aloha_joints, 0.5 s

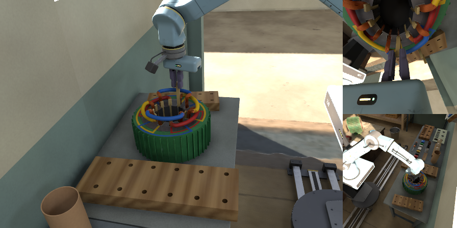R joints -23 48 -19 73 -3 72 86, 668 133 178, 0 1 -100, 97 -26 0, 10. Torso joints 536. Base. Camera 471 864 561, 24 -80 -55, -97 -24 -8
[-0.393, 0.836, -0.337, 1.277, -0.056, 1.259, 1.502, 0.13, 0.536, 0.000, 0.000, 0.000]

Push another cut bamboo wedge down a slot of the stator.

[-0.393, 0.861, -0.331, 1.290, -0.033, 1.214, 1.512, 0.00, 0.536, 0.000, 0.000, 0.000]
